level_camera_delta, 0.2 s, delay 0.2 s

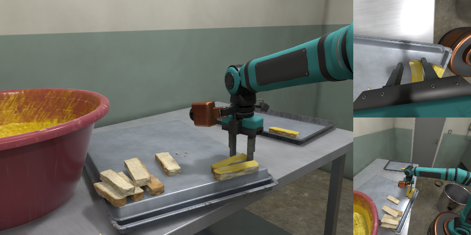R 180 367 872, 0 100 0, 71 -1 -70, 48. Camera 442, -1 27 96, 100 3 0

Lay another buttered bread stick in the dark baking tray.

R480499493493500508500
